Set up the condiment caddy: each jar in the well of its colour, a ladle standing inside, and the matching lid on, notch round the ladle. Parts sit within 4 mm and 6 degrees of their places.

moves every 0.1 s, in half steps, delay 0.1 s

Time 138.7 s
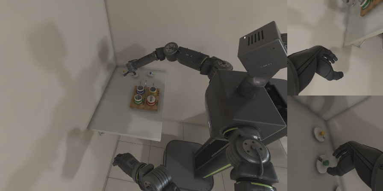C550 R482690477531591527462486591034t512517605i518563605m504563605r489563603l477564592e547620442 L481653284459591494557521421036t513485605i517436605m504437605r490436602l477434592e561615211

R502528502500502500500t500511500i500488500m500488500r500489500l500489500
R502520500t500502499i500498499m499500500r500495499l500496500
Rt501508498i500495499m500498500r500496499l501497500
Rm500499499r500496500l501497500
Ri500495499
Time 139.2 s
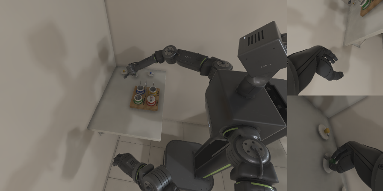C550 R482695477531591527463486592013t512527604i518552605m503553605r489550602l477552592e546624441 L481653284459591494557521421036t513485605i517436605m504437605r490436602l477434592e561615211

Rl500497500
Rt501507498i499495498
hold
Rm500499500
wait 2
R502482502
R502460500500498500500
R501422494500488500500e517448525
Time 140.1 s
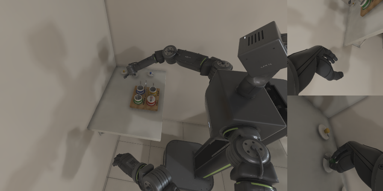C550 R482694477531591527463486592012t512528604i517552605m503552605r489547602l477548592e546623441 L481653284459591494557521421036t513485605i517436605m504437605r490436602l477434592e561615211

R500392480500478500500e531426535 Le494498501
R495388444500466500500
R489404406500456500500e526428519
R485432374500452500500e509440502
R484456358500450500500e496452491
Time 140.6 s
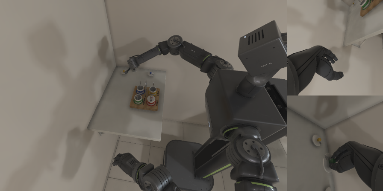C550 R481675469525591533446485583012t512528604i517552605m503552605r489547602l477548592e553609447 L481653284459591494557521421036t513485605i517436605m504437605r490436602l477434592e561615211

R492472349498450498500e491466487
R506482346498448498500e488462482
R525490348498448498500e490460482
R544496353500450500500e493466485
R559502356500450500500e496478491
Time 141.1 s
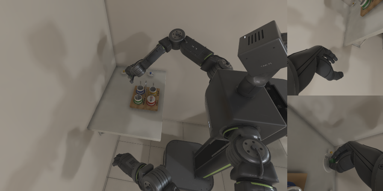C550 R479668437511591540419485556012t512528604i517552605m503552605r489547602l477548592e552599445 L481653284459591494557521421036t513485605i517436605m504437605r490436602l477434592e561615211

R568510362498452498500t502506498m500498499e491474484
R565522377498460498500e478478472
R553532400498472498500e466488460
R534538434498484498500
R518538468
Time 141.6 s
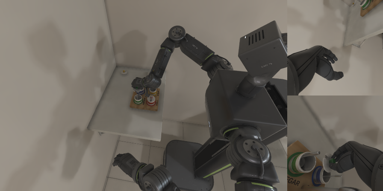C550 R491671409497591542405485527012t513528604i517552605m503552605r489547602l477548592e549594440 L481653284459591494557521421036t513485605i517436605m504437605r490436602l477434592e561615211

R508526490
R504512499
hold
hold
hold
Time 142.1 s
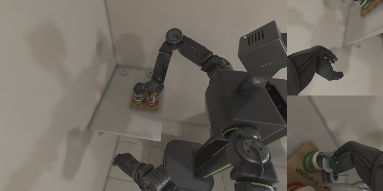C550 R493676405497591541404486524012t513528604i517552605m503552604r489547602l477548592e546596438 L481653284459591494557521421036t513485605i517436605m504437605r490436602l477434592e561615211

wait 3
R501500504
hold
Rt500506499
hold
hold
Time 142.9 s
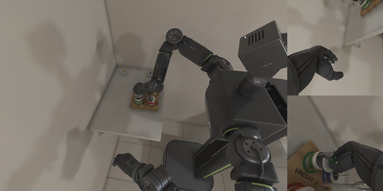C550 R493676405497591541404486524012t513528604i517552605m503552604r489547602l477548592e546596438 L481653284459591494557521421036t513485605i517436605m504437605r490436602l477434592e561615211

R502498498502498500500
R499498496501494496500
R496500493501492496500
R498500490
R500502488500496498500
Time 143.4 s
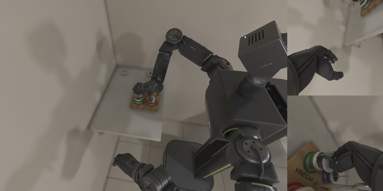C550 R492676404497591541403487522012t512528605i517552605m503552604r489547602l477548592e546596438 L481653284459591494557521421036t513485605i517436605m504437605r490436602l477434592e561615211

R502502487
R502502489
R504504489
R504506491
R505508495
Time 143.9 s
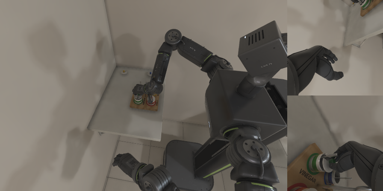C550 R492677402497591541403488520012t512528605i517552605m503552604r489547602l477548592e544597436 L481653284459591494557521421036t513485605i517436605m504437605r490436602l477434592e561615211

R504510499
R504512501
R502510502
hold
hold
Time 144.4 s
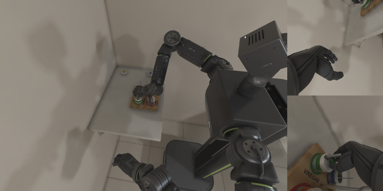C550 R493679401497591541403488520012t512528604i517552605m503552605r489547602l477548592e543598435 L481653284459591494557521421036t513485605i517436605m504437605r490436602l477434592e561615211

R502498502
hold
hold
R502500502
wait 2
R502498502t501503499i500497500m500499500
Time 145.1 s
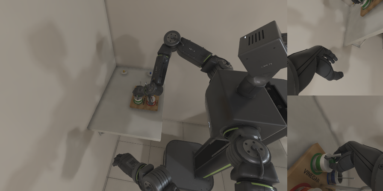C550 R493679401497591541403488520012t512528604i517552605m503552605r489547602l477548592e543598435 L481653284459591494557521421036t513485605i517436605m504437605r490436602l477434592e561615211

Rt500501500i500499500m500499500
R502496502t500499500i500501500m500501500r500501500l500501500
R502494502t500498500i500502500m500502500r500502500l500502500
R502486502t500498500i500502500m500503500r500503500l500503500
R502474502t500497500i500503500m500503500r500504500l500503500e502472491
R502446502t500492500i500508500m500508500r500512500l500509500e510448490
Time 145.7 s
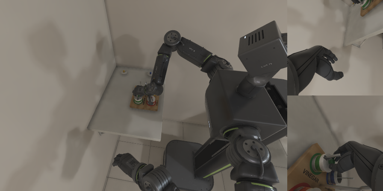C550 R493678401497591541403488520016t512526605i517554606m503554605r489549602l477550592e544598436 L481653284459591494557521421036t513485605i517436605m504437605r490436602l477434592e561615211

R499422504t501487500i500513500m500513500r500516500l500516500e523424493
R480424531500498500500t501488500e532442506
R455448562502496500500r500509500l501510500e535466522
R434482591504494499500l500506500e529506535
R423508605504492499500e526548550
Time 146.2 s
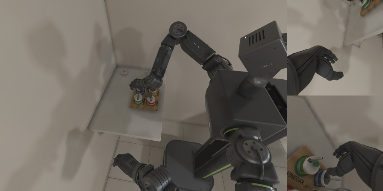C550 R489665405497591541402488519043t512512605i517568606m503567605r489566602l477567592e549586437 L481653284458591494557521421036t513485605i517436605m504437605r490436602l477434592e561615211

R421524614506492499500e524586558
R422530620506490501500e523600555
R431534626506490501500e521590543
R440534628506490501500e516566527
R449534631506492501500e511544516
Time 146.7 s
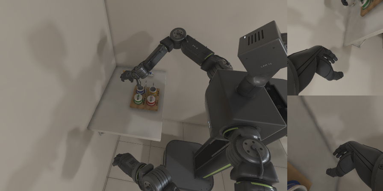C550 R472669429496590544401489512045t512511605i517568606m503568605r489569603l477571592e554601447 L481653284459591494557521421036t513485605i517436605m504437605r490436602l477434592e561615211

R455534633506490501500e509546513
R464534636507490503500
R475534640507490503500
R481534640506490501500
R485534638506492501500
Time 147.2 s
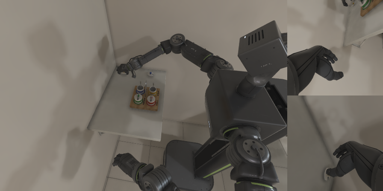C550 R462677459493588547401490505045t512511605i517568606m503568605r489569603l477571592e556611450 L481653284459591494557521421036t513485605i517436605m504437605r490436602l477434592e561615211

R488536625504494501500
R491538606504494501500
R494536571
R497532537
R500522512
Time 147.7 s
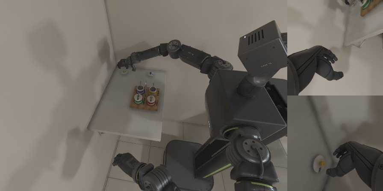C550 R459685484491587549401490499045t512511605i517568606m503568605r489569603l477571592e552619447 L481653284459591494557521421036t513485605i517436605m504437605r490436602l477434592e561615211

hold
hold
R504500499
hold
hold
hold
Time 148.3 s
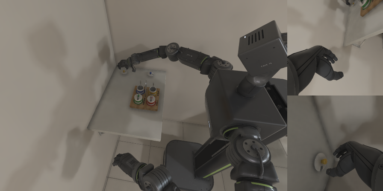C550 R458688486490586550401490499045t513511605i517568606m503568605r489569603l477571592e551622446 L481653284459591494557521421036t513485605i517436605m504437605r490436602l477434592e561615211

R504498497
hold
hold
R504498497
hold
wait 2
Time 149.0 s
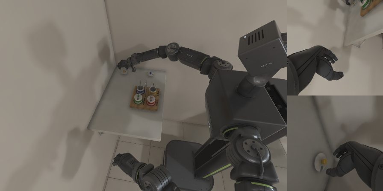C550 R458688486490586550401490499045t513511605i517568606m503568605r489569603l477571592e551622446 L481653284459591494557521421036t513485605i517436605m504437605r490436602l477434592e561615211

R504498497e504510501
Re509522504
Re513532505
Re513538504
Re513538502
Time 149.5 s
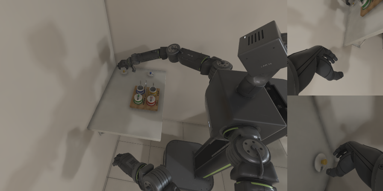C550 R458688486491586550401490499045t512511605i517568606m503568605r489569603l477571592e553624447 L481653284459591494557521421036t513485605i517436605m504437605r490436602l477434592e561615211

Re512540498
Re509540496
Re507540493
Re504542489
Re504540487
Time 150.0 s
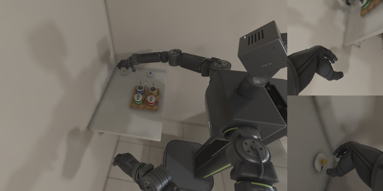C550 R458688486491586550401490499045t512511605i517568606m503568605r489569603l477571592e556633447 L481653284459591494557521421036t513485605i517436605m504437605r490436602l477434592e561615211

Re501538485
Re498538482
Re498538478
Re496534478
hold
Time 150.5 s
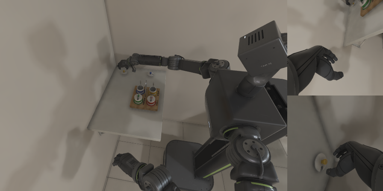C550 R458688486490586550401490499045t512511605i517568606m503568605r489569603l477571592e556641444 L481653284459591494557521421036t513485605i517436605m504437605r490436602l477434592e561615211

hold
hold
hold
R502508500t500504500i500497500m500497501r500496500l500498500
R502520500t500510500i500491500m500491501r500491500l500493500
R502532500500498502500t500513500i500488500m500488500r500488500l500490500
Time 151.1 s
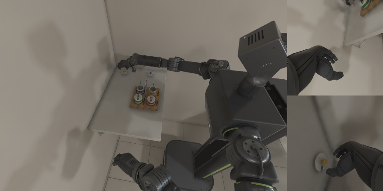C550 R458688486490586550401490499043t513511605i517567606m503567605r489568603l477570592e556644442 L481653284459591494557521421036t513485605i517436605m504437605r490436602l477434592e561615211

R502534500t500512500i500487500m500487500r500487499l500490500
R502528500t500511500i500489500l500490500
R502516500t500504499i500497499m500498499r501493500l500491500
Rt501507497i500495498m500497498r501493500l500490499
R502504500r500495500
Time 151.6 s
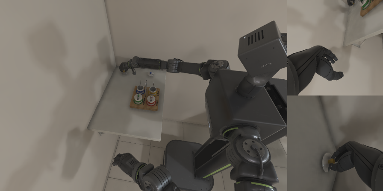C550 R458694486489586550401489498013t512526605i517552606m503552605r489551602l476555592e555646440 L481653284459591494557521421036t513485605i517436605m504437605r490436602l477434592e561615211

R502502500m500497500
Rt501506499i500495499r500499500
hold
Rt502506499
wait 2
R502484500
R502464500
